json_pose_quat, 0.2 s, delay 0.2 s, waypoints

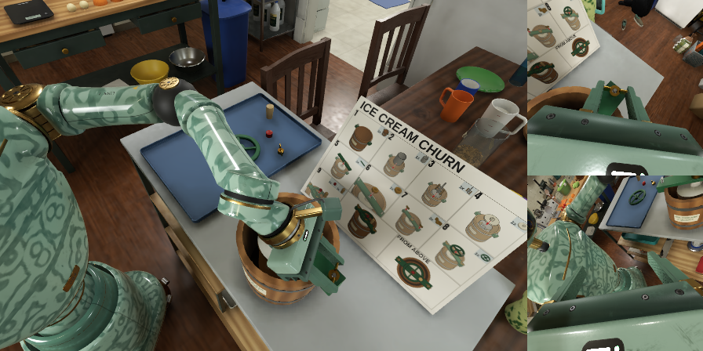R 355 -191 347, -15 82 -55, 93 -7 -37, 110. L 719 1 203, 70 -18 -69, -25 -97 -1, 39. Base. Camera 607 -191 686, -4 62 -78, 99 11 4
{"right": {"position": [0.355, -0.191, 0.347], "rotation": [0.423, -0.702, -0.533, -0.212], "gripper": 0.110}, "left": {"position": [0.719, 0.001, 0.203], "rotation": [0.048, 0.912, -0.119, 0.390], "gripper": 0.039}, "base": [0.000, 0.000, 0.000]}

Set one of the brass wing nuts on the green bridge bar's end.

{"left": {"position": [0.719, 0.002, 0.201], "rotation": [0.046, 0.912, -0.120, 0.388], "gripper": 0.047}, "base": [0.000, 0.000, -0.001]}
